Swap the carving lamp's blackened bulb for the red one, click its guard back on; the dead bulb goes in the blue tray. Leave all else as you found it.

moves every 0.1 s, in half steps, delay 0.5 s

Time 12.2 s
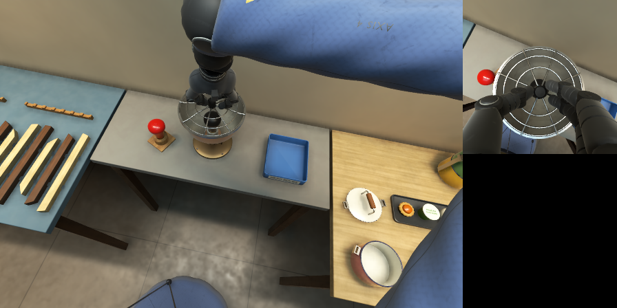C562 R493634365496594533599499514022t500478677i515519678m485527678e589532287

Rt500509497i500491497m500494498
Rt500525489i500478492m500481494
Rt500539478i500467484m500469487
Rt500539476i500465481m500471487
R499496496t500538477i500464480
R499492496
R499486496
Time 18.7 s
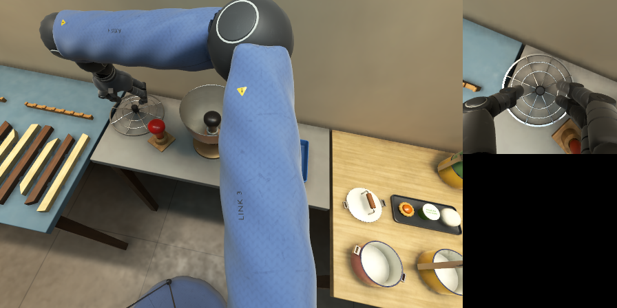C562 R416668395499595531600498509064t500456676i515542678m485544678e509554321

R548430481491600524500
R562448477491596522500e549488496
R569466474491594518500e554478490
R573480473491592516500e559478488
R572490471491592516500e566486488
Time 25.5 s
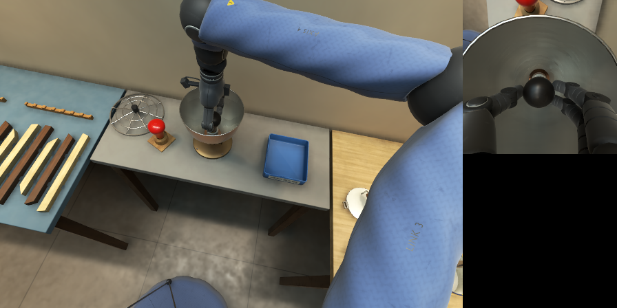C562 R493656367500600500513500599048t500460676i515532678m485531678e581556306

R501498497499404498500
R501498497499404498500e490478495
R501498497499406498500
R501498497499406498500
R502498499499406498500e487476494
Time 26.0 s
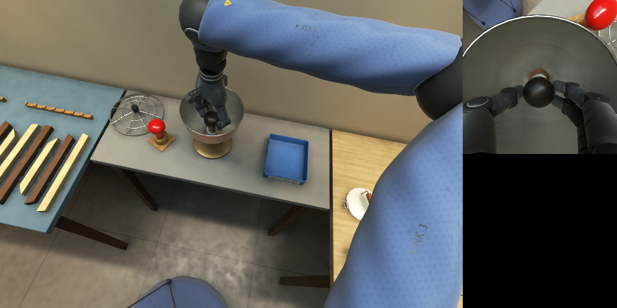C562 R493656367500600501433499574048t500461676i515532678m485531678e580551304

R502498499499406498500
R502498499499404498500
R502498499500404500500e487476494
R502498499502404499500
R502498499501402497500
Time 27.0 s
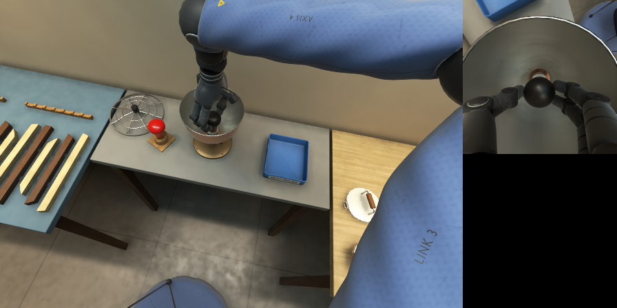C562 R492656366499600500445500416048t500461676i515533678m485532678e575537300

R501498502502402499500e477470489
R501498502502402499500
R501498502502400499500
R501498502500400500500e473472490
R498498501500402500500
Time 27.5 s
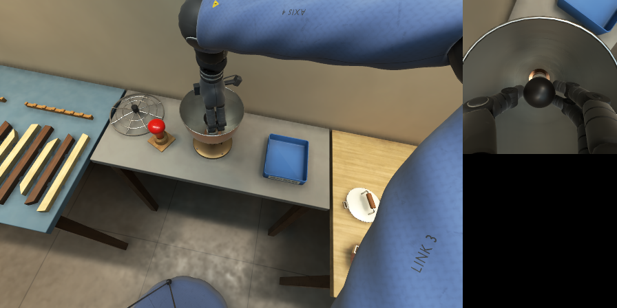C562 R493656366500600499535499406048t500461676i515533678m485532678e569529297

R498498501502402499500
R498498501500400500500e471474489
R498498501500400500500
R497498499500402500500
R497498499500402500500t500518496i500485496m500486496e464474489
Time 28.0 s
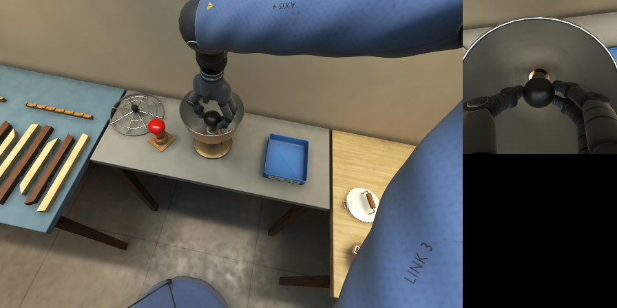C562 R493656366500600499596500474048t500460676i515531678m485531678e562521294

R497498499500412500500
R497500497500428500500
R499500496500442500500
R499500496500448500500e458476489
R496500495500458500500e430462480
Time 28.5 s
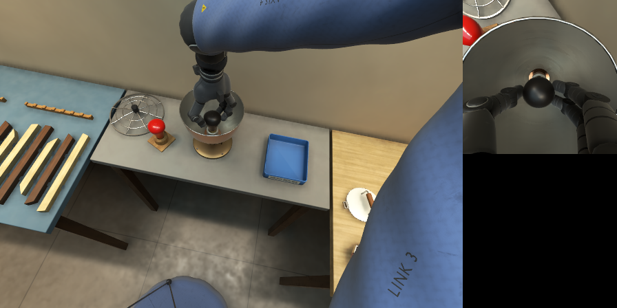C562 R493656367501600500578500563048t500460676i515531678m485531678e554513290

R496500495500478500500e449476488
hold
hold
R499498498500500500500
hold
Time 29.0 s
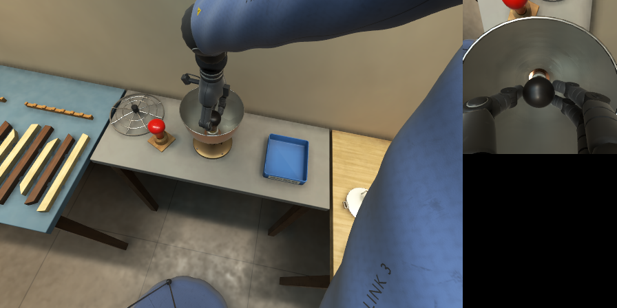C562 R493655367500600501526499596048t500460676i515532678m485531678e544505286

hold
hold
R497498499500500500500
hold
hold
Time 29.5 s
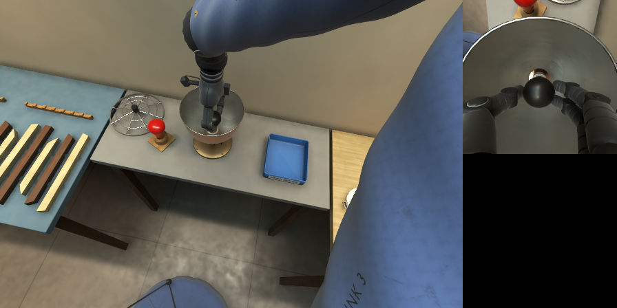C562 R493655367500600501520499598048t500461676i515532678m485531678e538502284

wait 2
Rt500510498i500491498m500492498
Rt500501500i500499500m500499500
Rt500499500i500501500m500501500
Rt500498500i500503500m500503500
Rt500497500i500504500m500504500
Rt500494500i500509500m500509500
hold
Rt500499500i500505500
Rt500502500
hold
R499498498500520500500e528520514
R499498496500558500500e576548531
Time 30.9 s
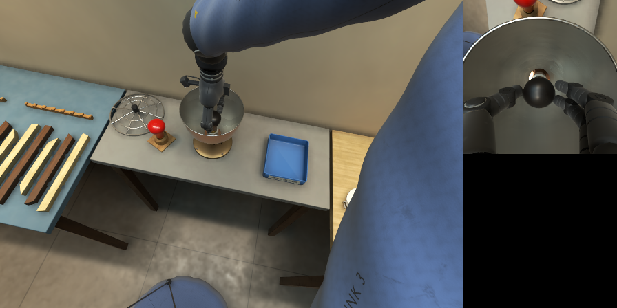C562 R493656367500600501520499598061t500455677i515539678m485538678e538502284

R499500496500588500500e616584547
R501500497500598500500e613598552
R499500498500598500500
R495498498499598498500
R492496496499598498500
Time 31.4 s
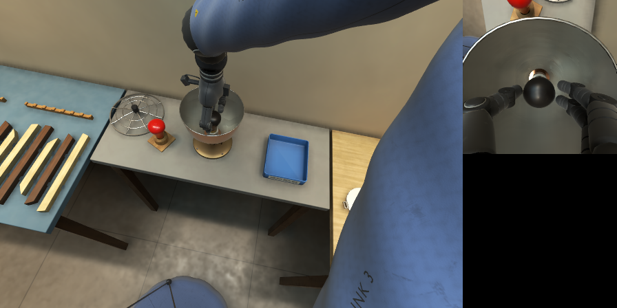C562 R493655367500600501532499595063t500456677i515542678m485542678e540503285

R495496498500598500500
R500498500500598500500
R500500500500598500500
R497498499500598500500e515532514
R495498498499596498500
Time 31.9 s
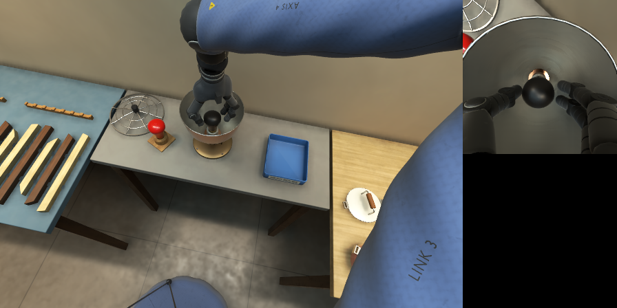C562 R493656366500600500595500531063t500456677i515542678m485542678e563521294

R495498498501596497500
R497498499502592499500e512526511
R499498498500586500500e506512504
R497498499500586500500
R497498499500590500500e510526511
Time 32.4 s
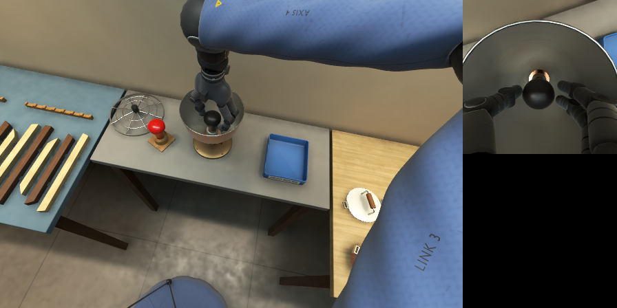C562 R493656366500600500581500441063t500456677i515542678m485542678e571530297

R499498498500596500500
R497496499500596500500
R497498499500594500500e508528512
R497498499499594498500
R497498497500594500500
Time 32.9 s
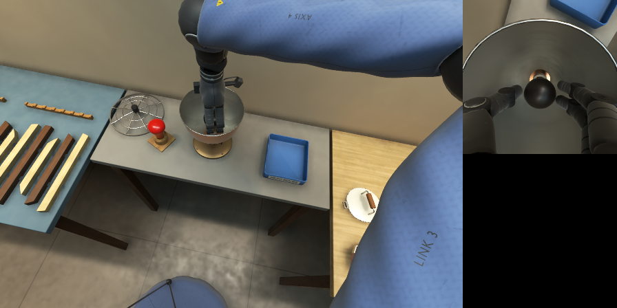C562 R493656366500600500507500400063t500456677i515542678m485542678e573536299

R497498499502592499500e510528509
R497496499500592500500
R497498497500594500500
R497500499500594500500e505524509
R497498499500592500500
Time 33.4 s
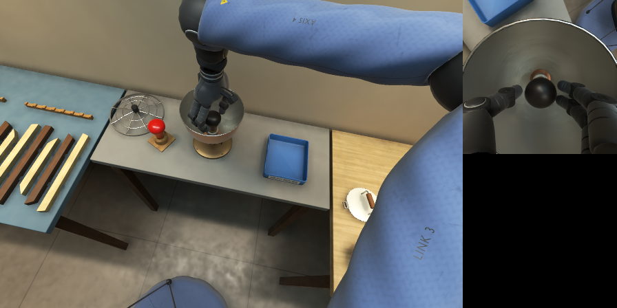C562 R493656366500600500425500434063t500456677i515542678m485542678e577543302

R497496497500588500500
R499498498499586498500e499502503
R497498499500586500500e492482496
R495496498500586500500
R499498496500588500500
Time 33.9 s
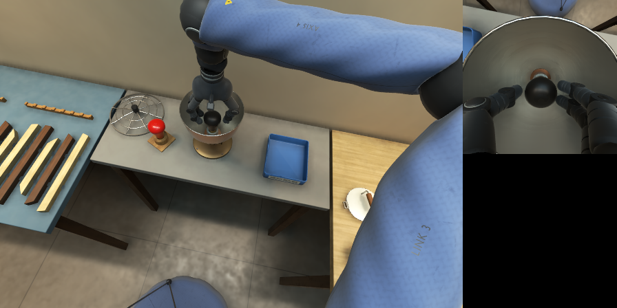C562 R493656366500600500402500518063t500456677i515542678m485542678e580549304

R500500500500590500500e508522506
R498498501502582499500
R497496497502566499500e499504503
R497498497500552500500e498498501
R497496499500546500500
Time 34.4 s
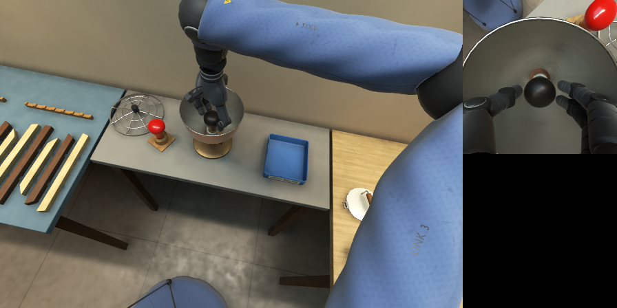C562 R493656366500600500447500585063t500456677i515542678m485542678e579550304

R497498499500542500500e510540511
R499498498500526500500e511548513
hold
hold
hold
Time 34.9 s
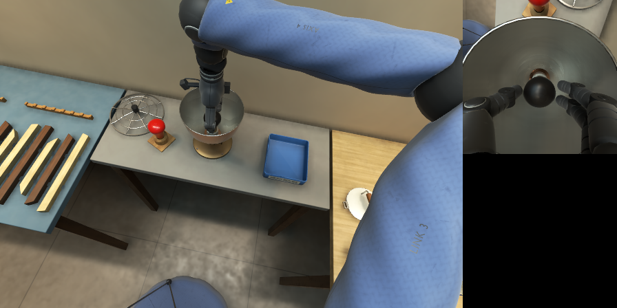C562 R493656366500600500511500599063t500456677i515542678m485542678e580552305

R497498499t500503500i500496500m500497500
Rt500505500i500495500m500495500
Rt500505500i500495500
Rt500505500i500494500m500495500
Rt500499500i500494500m500495500
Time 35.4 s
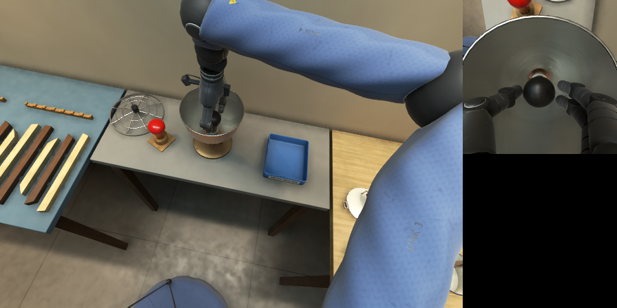C562 R493656366500600500526500596063t500456677i515542678m485542678e582558306

Rt500499500i500494500m500495500
Ri500499500m500495500
Rm500495500
Rm500495500
Rt500504499i500496499m500498499
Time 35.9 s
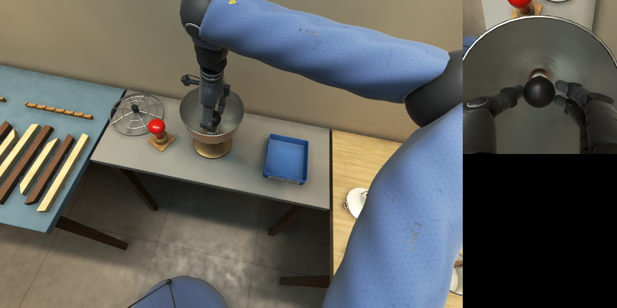C562 R493656366500600500526500597054t500460677i515536678m485537678e582558306

Rt500511498i500491498m500493498
Rt500517496i500486496m500488496
R497496497500498500500t500519495i500485496m500486496
R497496497500468500500i500485496m500486496e490466491
R497496499500434500500t500518496e487452487
R497496497500416500500
R499496496500408500500e494480494
R499496498500406500500
R499496496499406498500
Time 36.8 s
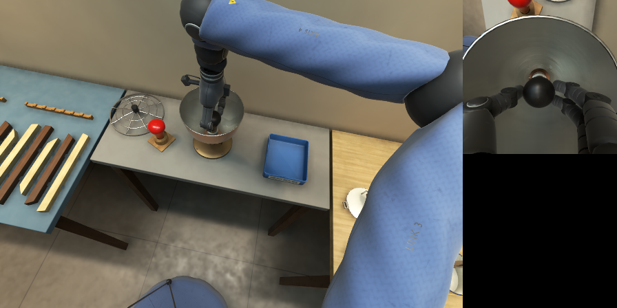C562 R493656366500600500526500597048t500461676i515532678m485531678e582558306

R499496496499406498500e490478495
R499496496500404500500
R499496496500406500500e489478493
R501496497499406498500
R501496497499406498500
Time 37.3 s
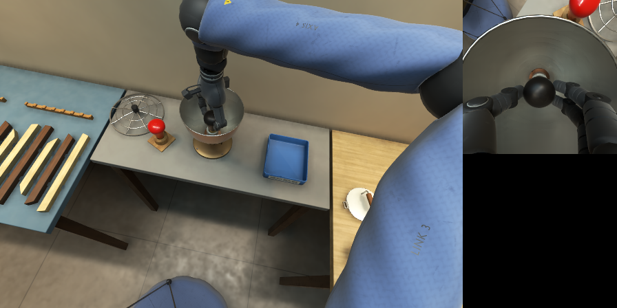C562 R493656367500600501451499587048t500461676i515532678m485531678e579549303

R501496497499404498500e487476494
R501496497499402498500
R501496497499408498500e485474493
R501496497500414500500
R501496497500414500500
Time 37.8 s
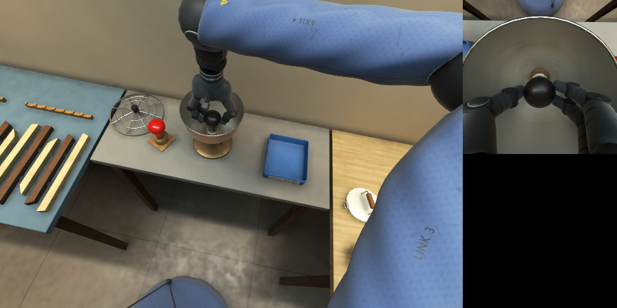C562 R493656366500600501401500515048t500462676i515533678m485532678e576542301

R503496497499410498500e491490499
R502496499501404497500
R502496499502402499500e485478493
R504496499500402500500
R504498499500402500500e478472491
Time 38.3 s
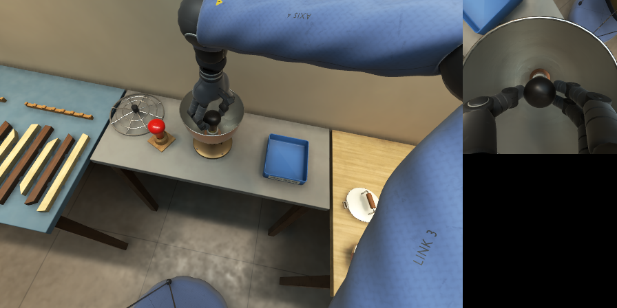C562 R492655366500600500426500433048t500462676i515533678m485532678e573535299

R502498499500402500500
R502498499502402499500
R503496501502402499500
R503498501499402498500e471470489
R503498501499402498500
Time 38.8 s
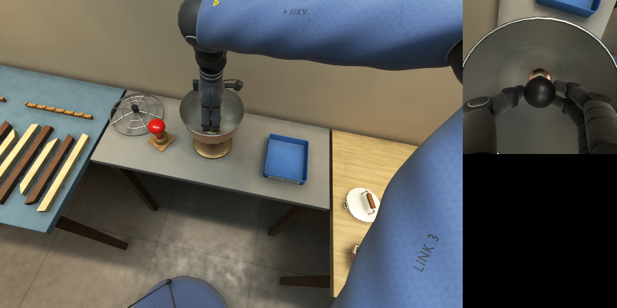C562 R492655366500600500508500400048t500462676i515533678m485532678e570529297

R501498502500402500500
R501498502500402500500e470472487
R500498500500402500500
R500498500500402500500
R500498500500400500500e464472489
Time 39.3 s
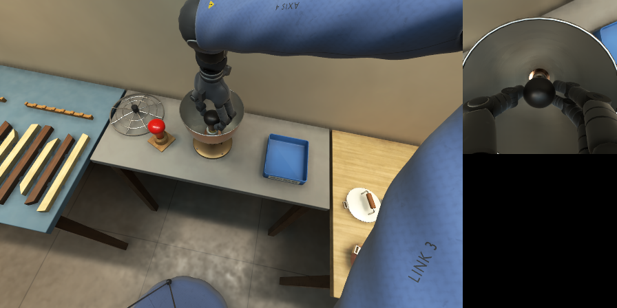C562 R493655366500600500585500448048t500462676i515533678m485531678e563521294

R499498498500402500500
R497498499502406499500
R499498498500414500500
R497498497500424500500e444472485
R497498497500446500500e432466481
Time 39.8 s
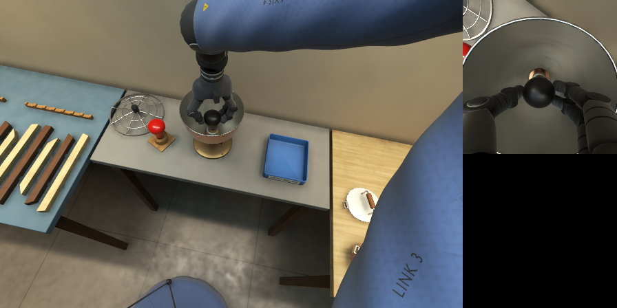C562 R493655366500600500592500538048t500461676i515532678m485531678e555513290

R496498495502474499500
hold
R499498496
hold
R497498499500500500500
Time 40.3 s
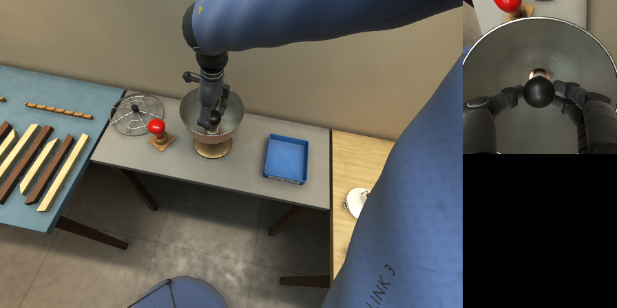C562 R493655367500600500532500595048t500461676i515532678m485531678e543504285

hold
hold
hold
Rt500510498i500490498m500491498
Rt500502500i500498500m500498500
Rt500499500i500501500m500501500
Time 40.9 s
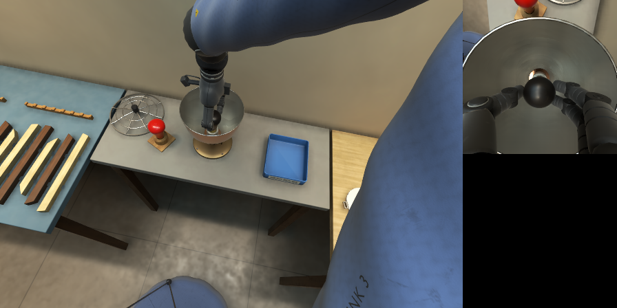C562 R493655366500600501520499598048t500462676i515533678m485531678e538501283

Rt500498500i500503500m500503500
Rt500497500i500504500m500504500
Rt500494500i500508500m500508500
Rt500495500m500508500
Rt500499500m500506500
Ri500502500
hold
R497498499499516498500e522516514
R497498499499554498500e579554534
R497498499500586500500e623592551
